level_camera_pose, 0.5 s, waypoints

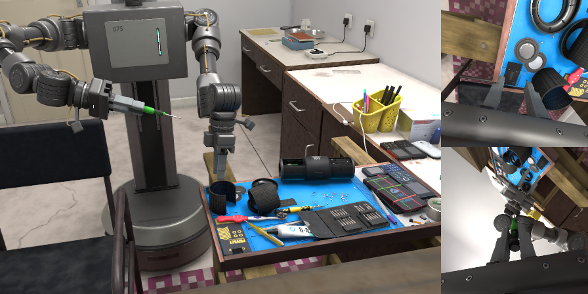R -217 360 927, 95 30 7, -29 78 56, 16. L -21 551 922, -10 98 -17, 24 -15 -96, 36. Camera 611, -1 46 89, 100 3 0
R446590482595530507471578556016 L495638481490598483524485404036

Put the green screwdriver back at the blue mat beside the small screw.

R465611477587544522453561564000 L487622485491585448540455420036
